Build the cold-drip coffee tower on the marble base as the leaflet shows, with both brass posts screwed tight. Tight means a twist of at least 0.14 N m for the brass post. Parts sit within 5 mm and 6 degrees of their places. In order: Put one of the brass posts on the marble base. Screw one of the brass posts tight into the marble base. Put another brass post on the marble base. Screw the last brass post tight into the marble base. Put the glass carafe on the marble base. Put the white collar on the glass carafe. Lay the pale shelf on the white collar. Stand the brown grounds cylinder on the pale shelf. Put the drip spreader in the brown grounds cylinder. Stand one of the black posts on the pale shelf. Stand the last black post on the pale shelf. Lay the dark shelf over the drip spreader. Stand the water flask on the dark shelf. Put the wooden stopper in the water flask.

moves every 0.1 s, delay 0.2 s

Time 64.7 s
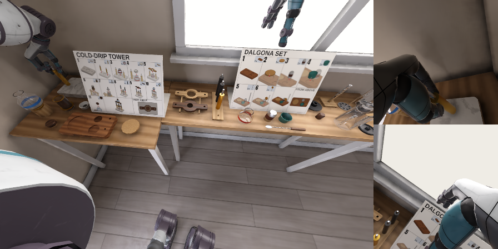C557 R569548371500600500501500600119t521486652i530630654m506630655e637541265 L304611410500600500595500530007t522462653i524424655m508446591e348522309

Lt502481495i503518494m500500496
L499499500500505500500m500500496
L499499500500512500500m500500496
L498499500500524500500t502483495i502517494m500500496
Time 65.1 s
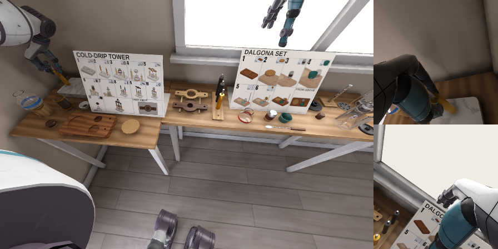C557 R569548371500600500501500600119t521486652i530630654m506630655e637541265 L304612410500600500595500530006t521461653i524424655m508446586e348522309

L498498500500536500500t502484495i502515495m500500496
L498498500501544500500t502486496i502514496m500500496
L498498501501547499500t502486496i502512496m500499497
L499498501501547499500t502487496
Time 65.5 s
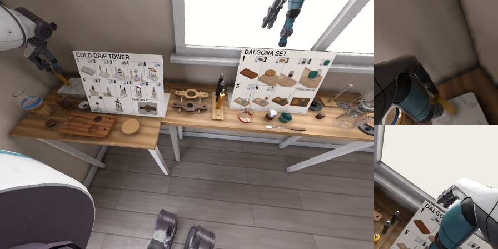C557 R569548371500600500501500600119t521486652i530630654m506630655e637541265 L304612410500600498600500491006t521462653i524425655m509446581e336528293

L499498502502546499500t501488497i502510497m500498499e481556457
L500498501502544499500
L500498501502543500500t501486496i502512496e493525477
L501498502501540499500e496509487
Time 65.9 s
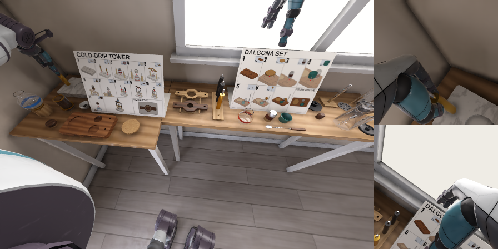C557 R569548371500600500501500600119t521486652i530630654m506630655e637541265 L304612410500600498574499432008t522462653i524424655m509444579e329548277

L501498501501537499500t502487496
L501498501501536499500
L501497501501533499500t502486496i502514496
L502498501500529499500t502484496i503516495
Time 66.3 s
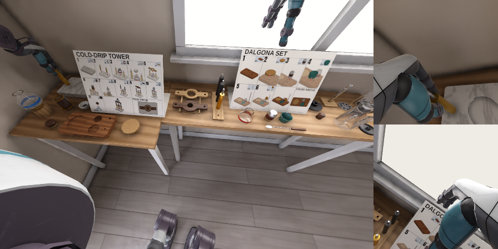C557 R569547371500600500501500600119t521486652i530630654m506630655e637541265 L304611410499600499521499402007t521461653i524424655m509444579e327550273

L502498500500526499500t502483495i503517495
L502498500500526499500
L502498500500523499500t503485495i502515495
L502497500500513499500t503486496i502514495e506478515
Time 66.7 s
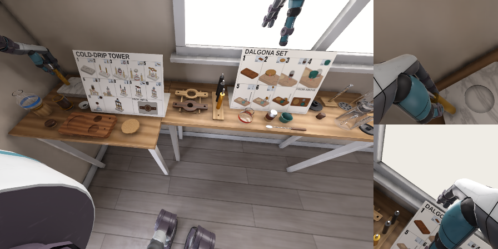C557 R569547371500600500501500600119t521486652i530630654m506630655e637541265 L304612411499600499486499401007t521461653i524424655m509444579e329545279

Lt503487497i502512496
hold
L501497499500500500500t503486496i502513496
Li502513496
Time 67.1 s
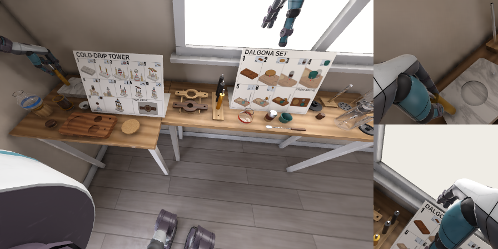C557 R569548371500600500501500600119t521486652i530630654m506630655e637541265 L305612411500600500470500405008t521462653i524424655m509444579e331540283

L502498500t503487496i502512496
hold
hold
L501499499
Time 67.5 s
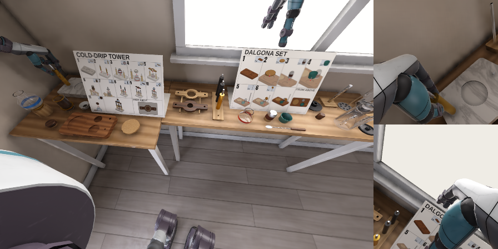C557 R569548371500600500501500600119t521486652i530630654m506630655e637541265 L305612411500600500470500405007t521462653i524424655m509444579e331540283

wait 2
L501499500
L501499500500499500500t502490497i501510497
L501498499499493500500t500497499i500503499
L502498499499486500500t499500500i500499500
L501498499500477500500t500501500
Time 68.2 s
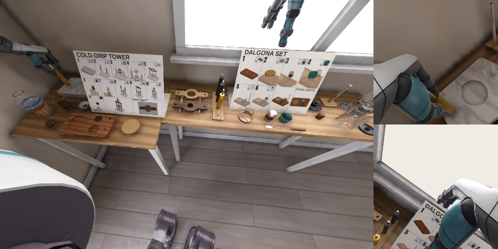C557 R569548371500600500501500600119t521486652i530630654m506630655e637541265 L304612411500600500471500404008t521462653i524424654m509444579e330541282

L500498499500470500500i500499500
L499499499500467501500t502501500i500499500
L500500500500465501500t501503500i499497500
L499501500501464501500t501505500i499494500m500502503
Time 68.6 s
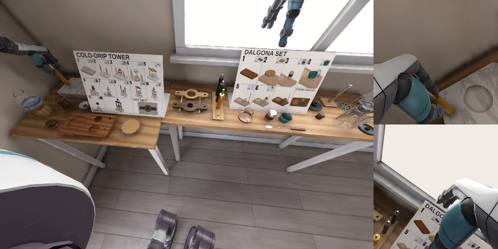C557 R569548371500600500501500600119t521486652i530630654m506630655e637541265 L305612411501600499504499400010t520463653i524422655m509444579e328550275

L499500500501463501500m500501504
L499500499500462501500m500501509
L500500499500460501500i500499500m500499506
L500500499500457502500m500500504
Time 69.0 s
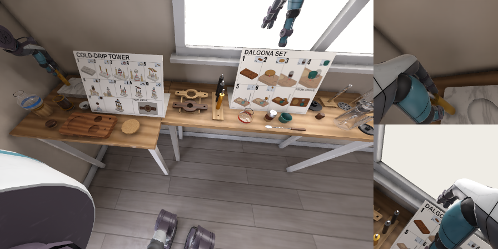C557 R569548371500600500501500600119t521486652i530630654m506630655e637541265 L304612411501600500552499414017t521468653i523416655m509445582e328550275

L500501499499454502500m500500503
L500500499499450501500m500500503
L500500499499448501500e532450558
L501500499499448502500m500500503
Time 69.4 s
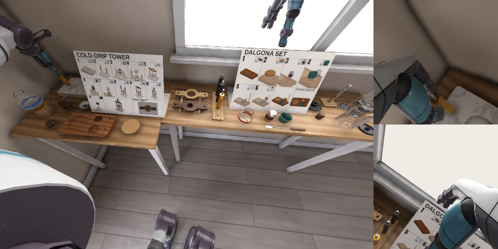C557 R569548371500600500501500600119t521486652i530630654m506630655e637541266 L304612410502600500591499459018t521468653i523415655m509445588e333535287

L502501500498453502500
L502500501498470502500m500500502
Lm500500502
hold
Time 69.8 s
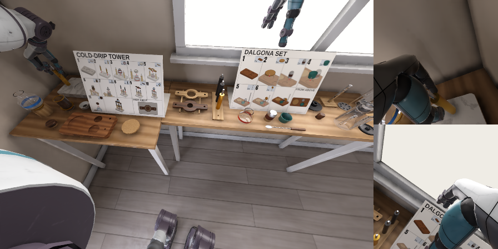C557 R569548371500600500501500600119t521486652i530630654m506630655e637541265 L304611410501600501597499526018t521468653i523415655m509445591e347524308

hold
L499500499500500500500
hold
Lt500497500i500504500
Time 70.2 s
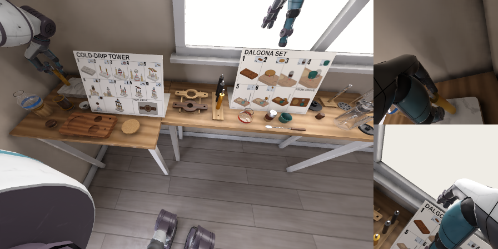C557 R569548371500600500501500600119t521486652i530630654m506630655e637541266 L304611410500600499595500530018t521468653i523415655m509446593e348524309

Lt500496500i500505500
Li500505500
Lt500497500i501505500
Lt500497500i501504500
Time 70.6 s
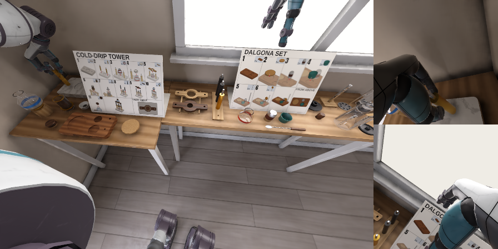C557 R569548371500600500501500600119t521486652i530630654m506630655e637541265 L304612410500600500595500530012t521465653i523420655m509446593e348524309

Lt500497500
Li500503499m500500499
Lt501488497i502513496m500500497
Lt502478493i503522492m500501496
Lt503476492i504523491m500500496
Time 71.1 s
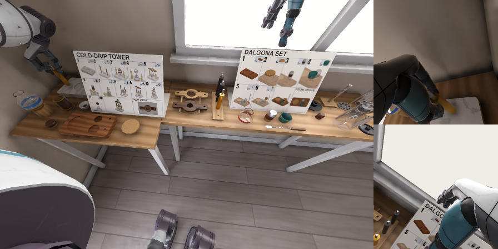C557 R569548371500600500501500600119t521486652i530630654m506630655e637541265 L304612410500600500595500530008t521463653i524424655m509445592e347524309

Lt503476492i504523491m500500496
Li504522492m500500496
L500499500500504500500t503478493m500500496
L499499500500511500500i504521492m500500496
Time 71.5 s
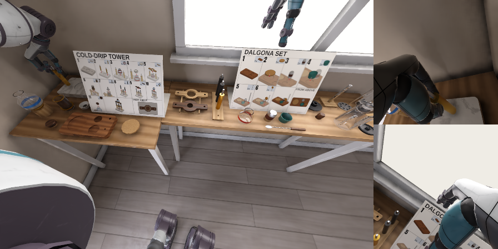C557 R569548371500600500501500600119t521486652i530630654m506630655e637541265 L304612409500600500595500530006t521462653i524425654m509446587e347524309

L498499500500524500500t502480494i503520493m500500496
L498499501501539500500t502481494i502519493m500500496
L498498501501548499500t502482495i502517494m500500496
L498498501501550499500t503483495i503516495m500499497
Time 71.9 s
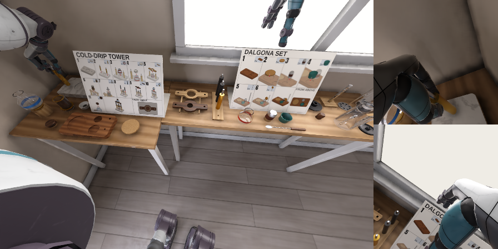C557 R569548371500600500501500600119t521486652i530630654m506630655e636541265 L304612409500600499600500498006t521462653i524425654m509445582e339527298

L499498501501549499500
L500498501502546500500t501484495i502515495e482547458
L500498502502543499500i502515495
L500498501502540499500t501486496i502514496
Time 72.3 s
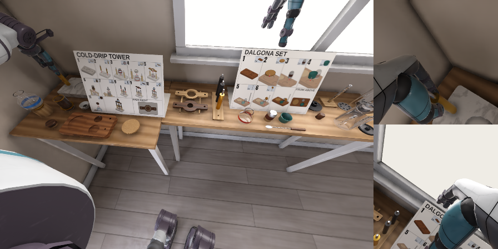C557 R569548371500600500501500600119t521486652i530630654m506630655e637541265 L304612410500600498576499436007t522462653i524425655m509445579e329545279

L501498501501538499500
L501498501501536499500i502513496
L501498501501535499500t501488497i502513496
L502498500501533499500t502489497i502512496
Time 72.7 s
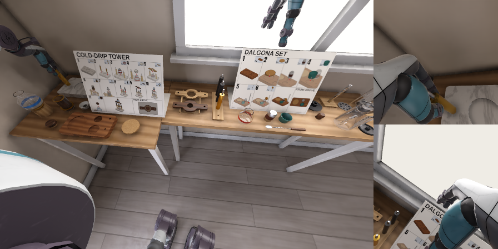C557 R569548371500600500501500600119t521486652i530630654m506630655e637541265 L304612411499600499526499403007t521462653i524425655m509445579e328551273

L502498500500530499500i502511496e503484512
L502498500499527499500t502490498i502511497
L502499500499526499500t502489497
L502498500500521499500t502486496i502515495
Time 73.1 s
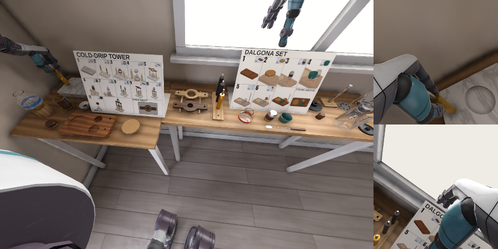C557 R569548371500600500501500600119t521486652i530630654m506630655e637541265 L305612411499600499485499401008t521462653i524424655m509445579e329546278

L502498500500512499500i502514495
Li502514496
Lt503486497
Lt503485496
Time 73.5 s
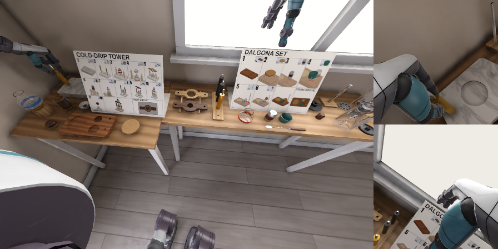C557 R569548371500600500501500600119t521486652i530630654m506630655e637541265 L305612411500600500470500405007t520462653i524425655m509445579e331539284

L501499500500500500500
hold
hold
hold
L501499499499493500500t502491498i501509498
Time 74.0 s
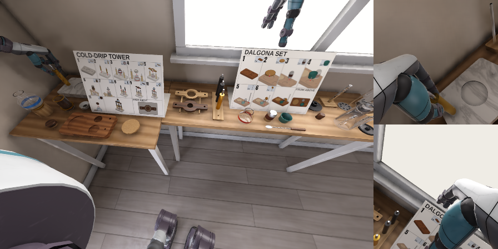C557 R569548371500600500501500600119t521486652i530630654m506630655e637541265 L304612411500600500469500405007t520462653i524425655m509445579e331539284

L501498498499485500500t500498500i500502500
L501499498500476500500t500501500i500499500
L500499499500470500500t501501500
L499500499500467501500t501501500i500500499
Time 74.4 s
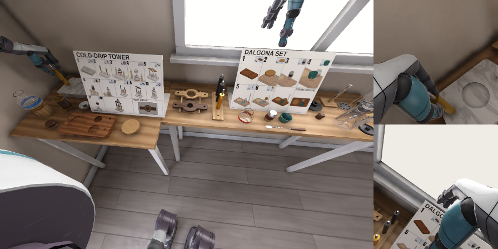C557 R569548371500600500501500600119t521486652i530630654m506630655e637541265 L305612411501600499487499401009t519463653i523423656m509445579e329546278

L499500499500465501500t501501500i500500499
L499500499500464501500t501504500i500497500
L499499500500463501500t501506500i499492500m500501505
L499500499500462501500t501504500i499492500
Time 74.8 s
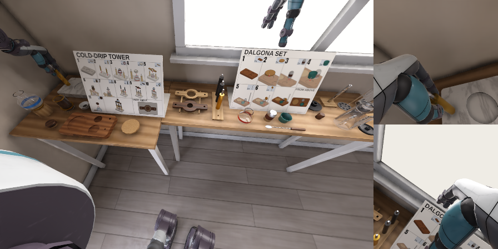C557 R569548371500600500501500600119t521486652i530630654m506630655e637541265 L304612411501600499534499406012t520465653i523422655m509445579e327551273

L499501499500459502500t500501500i499496500m500502509
L500500499500457502500m500500509
L500500500500454502500t500499500m500500504
L501500499499451501500m500500503
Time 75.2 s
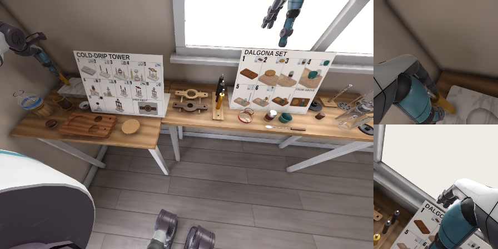C557 R569548371500600500501500600119t521486652i530630654m506630655e637541265 L304612410501600500579499439018t521469653i522415655m509447588e329545279

L501500499499448501500m500500503e533447559
L501500499498448502500
L501501500498453502500
L502500501499470501500
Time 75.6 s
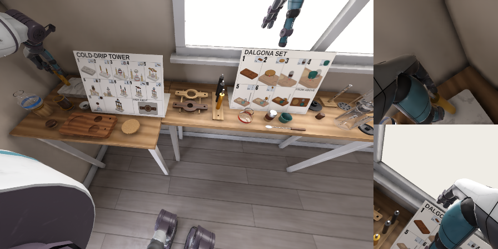C557 R569548371500600500501500600119t521486652i530630654m506630655e637541266 L304612409501600500600499504017t521468653i522415655m509446592e340526299

L501500500499488501500
hold
hold
hold
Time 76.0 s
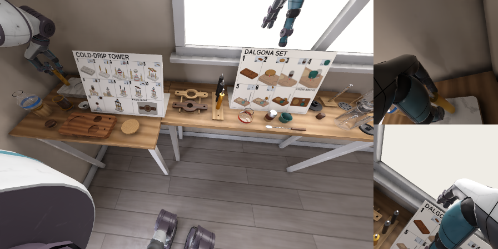C557 R569548371500600500501500600119t521486652i530630654m506630655e637541265 L304612410501600500595499530017t521468653i522415655m509446593e348523309

hold
hold
L499500499
hold
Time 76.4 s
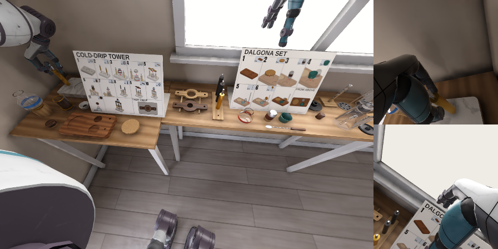C557 R569548371500600500501500600119t521486652i530630654m506630655e637541265 L304612409500600500595500530017t521468653i522415655m509446593e348523309

hold
hold
L500500501i500502500
L500500502t501496500i501505500
Lt501495500i501507500
